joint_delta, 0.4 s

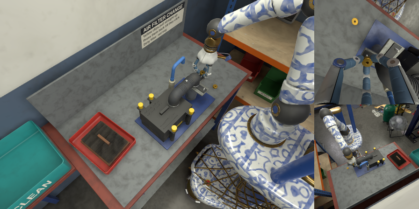R joints 45 23 41 119 -21 45 -81, 443 -65 991, 0 1 -100, 0 100 1, 19, tips 0 -16 146, 16 9 146, -16 9 146. Torso joints 588. Base. Camera 161 575 1725, 36 -39 -85, -73 -69 1

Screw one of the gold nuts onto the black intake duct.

R489516488506484481513485t500513494i484491491m515492492 B500500500
